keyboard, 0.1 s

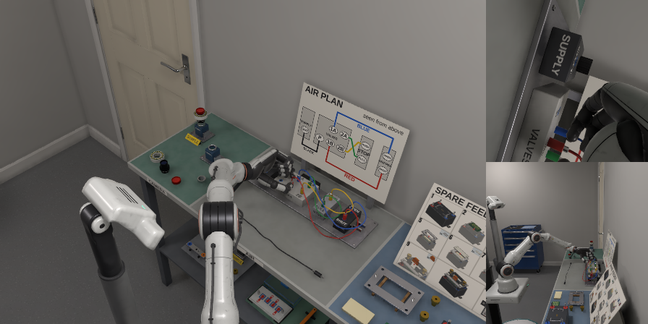R 172 1235 1281, 90 37 -22, 23 1 97, 14, tips 24 41 154, 24 92 156, 9 62 104, -14 57 93, -31 56 84. Base. Camera 1307, -1 66 75, 100 1 0

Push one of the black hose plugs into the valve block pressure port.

> a3 r2 w1 x2 thumb 0 1 0
